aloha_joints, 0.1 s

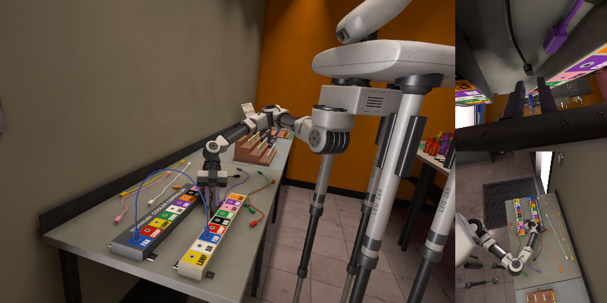R joints 84 96 -111 118 139 -49 96, 618 -30 40, 5 76 -65, -100 6 -1, 21. Torso joints 665. Base. Camera 741 717 449, -20 -94 -27, -98 19 8
[1.473, 1.670, -1.938, 2.057, 2.434, -0.847, 1.679, 0.19, 0.665, 0.000, 0.000, 0.000]

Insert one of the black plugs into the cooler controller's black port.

[1.455, 1.650, -1.968, 2.050, 2.406, -0.822, 1.682, 0.19, 0.665, 0.000, 0.000, 0.000]
